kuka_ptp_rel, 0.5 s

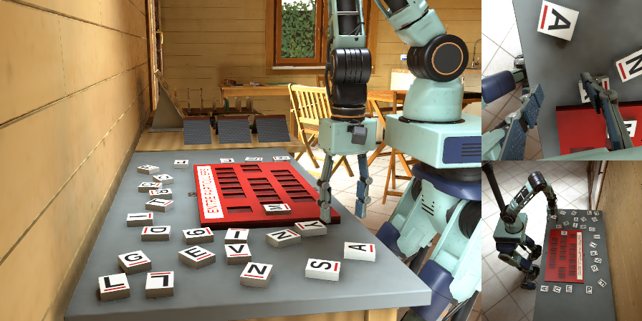R joints 3 36 45 131 -51 33 -18, 313 207 45, -1 -1 -100, 98 19 -1, 66. Torso joints 371. Base. Camera 625 1071 359, -12 -97 -23, -99 12 0

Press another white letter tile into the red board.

PTP_REL {A1 5.41, A2 4.11, A3 -0.51, A4 -6.37, A5 0.19, A6 3.04, A7 -6.32}
